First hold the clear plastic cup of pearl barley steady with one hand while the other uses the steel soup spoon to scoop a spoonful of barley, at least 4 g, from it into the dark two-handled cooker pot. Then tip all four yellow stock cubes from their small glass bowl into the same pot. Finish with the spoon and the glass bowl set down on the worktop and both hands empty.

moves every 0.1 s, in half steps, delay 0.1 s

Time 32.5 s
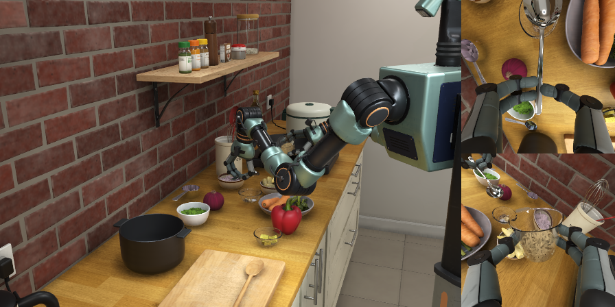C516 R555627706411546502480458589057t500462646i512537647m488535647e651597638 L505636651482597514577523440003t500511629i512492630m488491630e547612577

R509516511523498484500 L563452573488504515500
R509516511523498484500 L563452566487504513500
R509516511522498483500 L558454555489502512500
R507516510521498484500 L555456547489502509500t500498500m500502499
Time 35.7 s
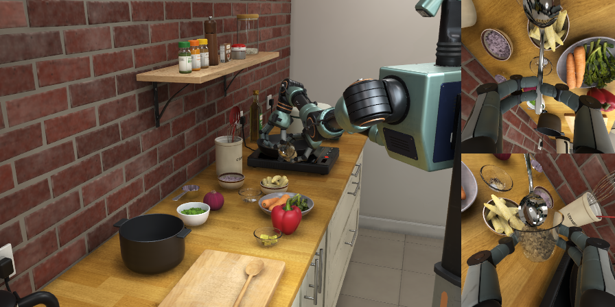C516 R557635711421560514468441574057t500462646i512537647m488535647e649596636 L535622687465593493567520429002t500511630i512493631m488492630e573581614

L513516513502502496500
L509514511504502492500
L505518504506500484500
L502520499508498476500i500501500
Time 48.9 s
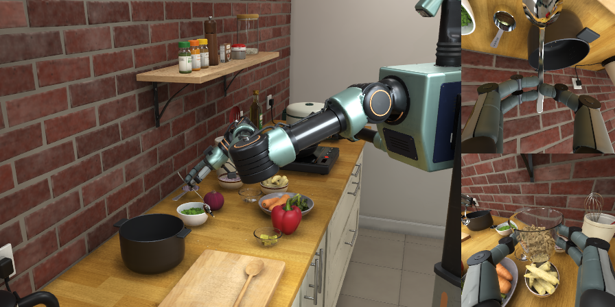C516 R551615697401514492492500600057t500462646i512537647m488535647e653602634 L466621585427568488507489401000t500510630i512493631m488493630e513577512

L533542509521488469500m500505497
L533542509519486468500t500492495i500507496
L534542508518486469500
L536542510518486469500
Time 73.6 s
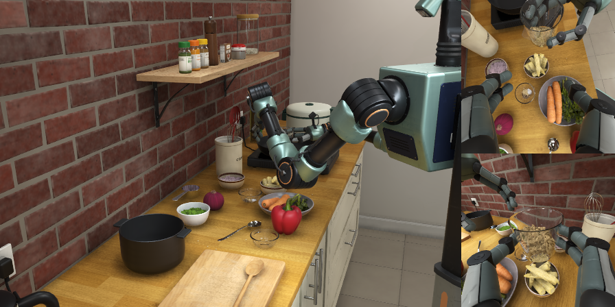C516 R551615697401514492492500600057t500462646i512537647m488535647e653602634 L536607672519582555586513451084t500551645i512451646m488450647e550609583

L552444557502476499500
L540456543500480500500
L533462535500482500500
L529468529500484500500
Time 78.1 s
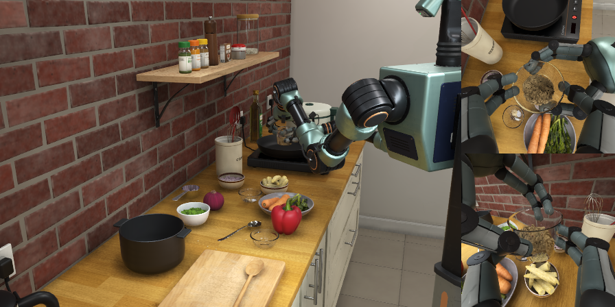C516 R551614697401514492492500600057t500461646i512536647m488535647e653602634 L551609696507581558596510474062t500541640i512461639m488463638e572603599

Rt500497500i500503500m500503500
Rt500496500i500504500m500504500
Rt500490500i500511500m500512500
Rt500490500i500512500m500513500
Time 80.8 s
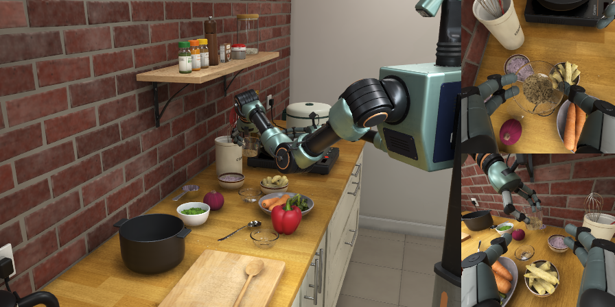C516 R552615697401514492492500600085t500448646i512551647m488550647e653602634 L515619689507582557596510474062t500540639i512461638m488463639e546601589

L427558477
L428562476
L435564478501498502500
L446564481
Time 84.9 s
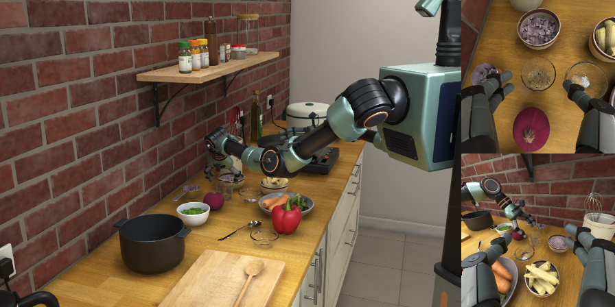C516 R551615697401514492492500600085t500448646i512551647m488550647e653602634 L490647677506581558596511475081t500549646i512452646m488452647e536601580

L501420466
L498414465
L500416464
L500430471
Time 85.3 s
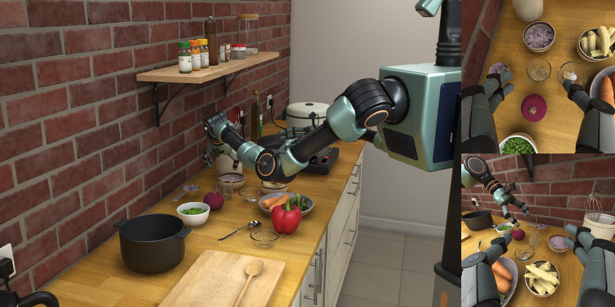C516 R551615696401514492492500600085t500448646i512551647m488550647e653602634 L490630670505581558596511475081t500549646i512452646m488452647e532602573

L502464484
hold
hold
hold
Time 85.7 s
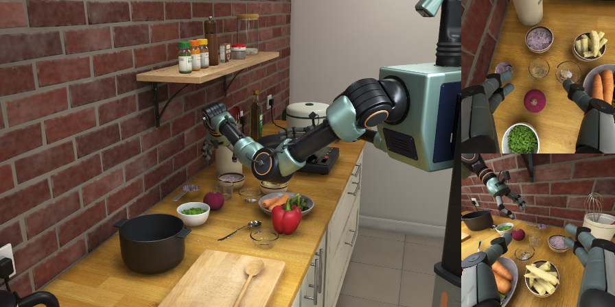C516 R551615696401514492492500600085t500448646i512551647m488550647e653602634 L489623667506581558596511475081t500549646i512452646m488452647e529601571

hold
hold
L503498501
hold
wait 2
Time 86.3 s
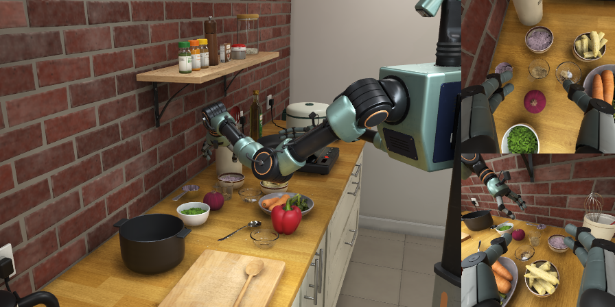C516 R551615696401514492492500600085t500448646i512551647m488550647e653602634 L489624668506581558596511475081t500549646i512452646m488452647e529600571

hold
hold
hold
hold
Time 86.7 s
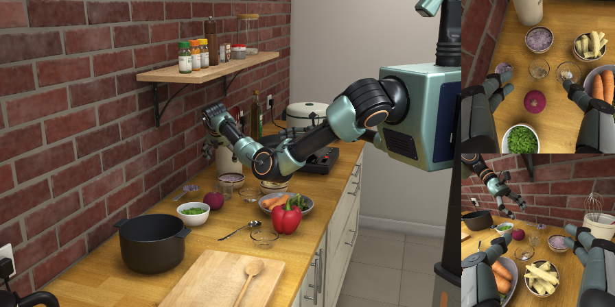C516 R551615697401514492492500600085t500448646i512551647m488550647e653602634 L489624668506581558596511475081t500549646i512452646m488452647e529600571

hold
hold
hold
hold
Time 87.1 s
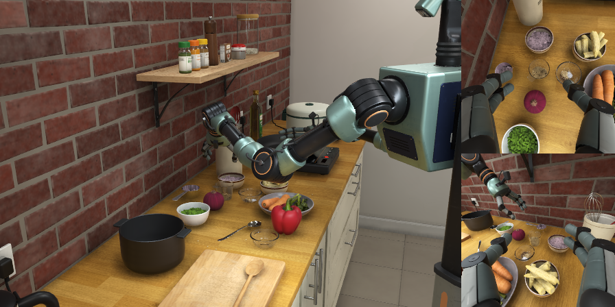C516 R551615697401514492492500600085t500448646i512551647m488550647e653602634 L489624668506581558596511475081t500549646i512452646m488452647e529600571

done
